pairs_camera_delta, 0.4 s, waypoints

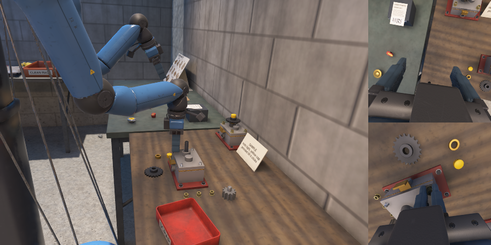R -32 94 952, -4 93 36, -3 -36 93, 12. L -105 -226 1132, 34 76 56, 25 50 -83, 94. Base. Camera 517, 4 -93 -36

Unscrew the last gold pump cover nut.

R: position x=+0 y=+1 z=+0 rotation rx=+0.5 ry=-10.6 rz=-4.1 grip=+15 | L: position x=+0 y=+0 z=+0 rotation rx=-0.2 ry=-0.1 rz=+0.2 | base forward=+0 left=+0 turn_left=+0.0
